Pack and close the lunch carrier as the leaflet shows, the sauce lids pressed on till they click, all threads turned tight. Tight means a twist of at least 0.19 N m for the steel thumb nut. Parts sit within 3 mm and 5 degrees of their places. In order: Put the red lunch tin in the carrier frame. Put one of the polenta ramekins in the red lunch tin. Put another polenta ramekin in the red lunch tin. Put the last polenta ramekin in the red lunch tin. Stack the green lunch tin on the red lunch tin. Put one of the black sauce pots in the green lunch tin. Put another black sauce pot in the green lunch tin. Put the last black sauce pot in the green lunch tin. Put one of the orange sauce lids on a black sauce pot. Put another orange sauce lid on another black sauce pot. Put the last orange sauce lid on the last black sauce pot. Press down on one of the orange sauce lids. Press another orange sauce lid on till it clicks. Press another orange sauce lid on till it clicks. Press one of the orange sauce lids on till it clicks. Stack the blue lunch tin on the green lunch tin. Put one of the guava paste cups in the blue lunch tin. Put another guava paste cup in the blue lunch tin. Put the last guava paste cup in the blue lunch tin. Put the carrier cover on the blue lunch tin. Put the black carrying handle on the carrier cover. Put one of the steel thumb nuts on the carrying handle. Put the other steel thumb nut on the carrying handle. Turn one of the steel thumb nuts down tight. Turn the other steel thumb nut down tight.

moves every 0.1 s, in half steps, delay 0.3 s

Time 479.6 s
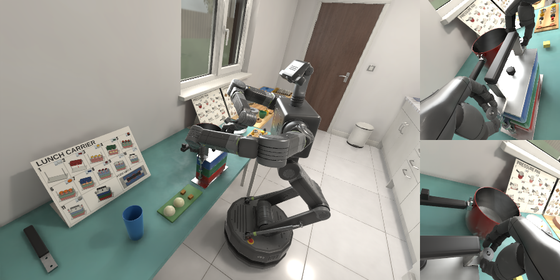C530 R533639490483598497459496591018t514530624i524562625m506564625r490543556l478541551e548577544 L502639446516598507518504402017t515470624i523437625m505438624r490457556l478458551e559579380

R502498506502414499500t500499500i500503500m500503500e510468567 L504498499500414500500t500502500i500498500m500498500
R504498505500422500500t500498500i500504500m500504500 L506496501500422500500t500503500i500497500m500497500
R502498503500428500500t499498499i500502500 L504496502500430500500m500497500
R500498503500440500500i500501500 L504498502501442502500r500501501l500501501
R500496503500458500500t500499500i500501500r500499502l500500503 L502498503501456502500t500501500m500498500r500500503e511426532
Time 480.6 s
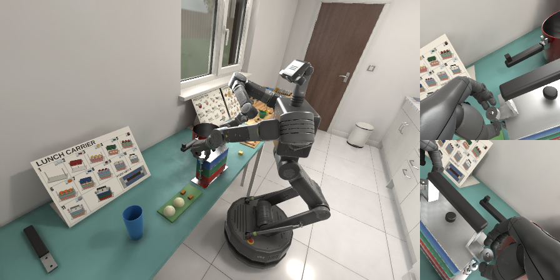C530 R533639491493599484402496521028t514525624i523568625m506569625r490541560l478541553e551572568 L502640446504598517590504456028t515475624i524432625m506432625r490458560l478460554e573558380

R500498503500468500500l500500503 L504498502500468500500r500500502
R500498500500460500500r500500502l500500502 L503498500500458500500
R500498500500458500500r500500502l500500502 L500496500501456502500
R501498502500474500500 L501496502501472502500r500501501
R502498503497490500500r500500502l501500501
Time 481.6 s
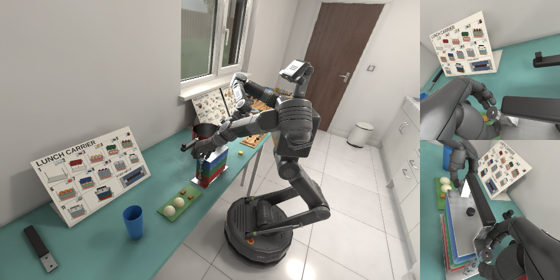C530 R533639491501598482403496476030t515524624i524569625m507570625r490541566l479539560e555575583 L502640446496598518600504499029t515475624i524431625m506431625r490460566l478461560e572551386

R503498500
Ri500501501
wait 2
R503498500t500501500i500498500m500499500 L501496504
R504498499502502499500t500505500i500493500m500495500 Lt500496500i500504500m500504500
L500498503
R503498500500502500500t500505500m500495500 L501498502
Rt500501500i500498499m500499500 L501498502498502501500t500500501i500504500m500503500
R501498504500504500500t501509497i499495498m500497498r500500499l500500499 L501498502498504501500t501492498i499503499m500503499r500500499l501500499
R501498504500518500500t502517495i499491497m499493497r500500497l500500497 L501498502499518498500t502477492i499509497m499509496r500500497l501499498
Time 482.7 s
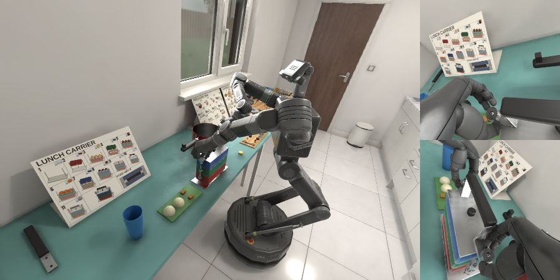C530 R533639490501598483403497477022t515527624i524564626m507565625r490541566l479539560e555575582 L502640446496598518600504499023t515473624i524435625m506435625r490460566l478461560e571551386

R501498502501532502500t501512496i499495498m499496498l501500497 L501498502499532498500t504463484i498516494m499515493l501500497
R501498502501540502500t501516496i499493498m499494498r500500497 L501498502500538500500t504463482i498518493m499516492r500500497e506480515
R501498502498540501500t502519494i498492497m500492497r500500497l501500497 L501498502500538500500t504463482i497519493m499518492r500500497l501500497e503480518
R502496503498536501500t502521493i499491497 L500496503500536500500t504465483r500500497
R502496503500532500500i499490497m500490497r500500497 L498496504500532500500t503467485i496517494m500517493r500500497l501499498
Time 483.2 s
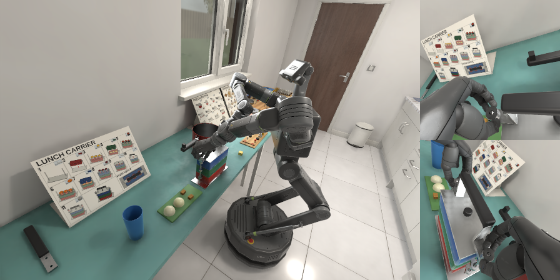C530 R533639490499598483401497489017t515530624i524560625m506563624r490541564l479539558e553574579 L502640446499598517599503486016t516469623i524437624m506437624r490460564l479461558e572550387

R501498502500528500500t502519494m500491497r500500497l500500498 L500498503500530500500t502471488i497514495m501513495r500500497l500500498
R503498500500528500500t502517495i498491498l500500498 L501498502500530500500t500477491i498510496m502509496l500500498
R503498500500528500500t502515496i498493498m500492497r500501497l500500498 L501498502500530500500t498483494i499508498m501507498r500499497l500500498
R504498502500534500500t503512497i498495498m499494498l500501498 L501498504500534500500t497488497i500505499m501504499l500499498
R504498502500548500500t503509498i499496499m499495499 L501498504500550500500t496490497i500504499m501503499
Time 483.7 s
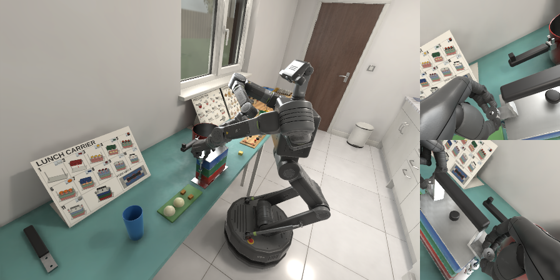C530 R533639490493598484402496521016t514531624i524559625m506564625r490541560l479539554e551573569 L501640446504598517590504457015t517469624i523438625m505439624r490460560l479460554e573554383

R504498499500564500500t502507499i499497499m500496499r499501499e494492428 L502498503500566500500t497491498m501502500r499499499l500499499
R504498499500574500500t501506499r499501499l500501499 L501500502500576500500l500499499
R504498499500578500500t501505499m500497499 L500498503500580500500t498490497i499505498r499499499
R504500499500570500500t502504499i500497499r500501500l500501500 L501498504501572502500t498489496i499506498m500505498r500498499
R504500499500554500500t502503499m500497499r500500501l500500501 L501498504501554502500l500499500
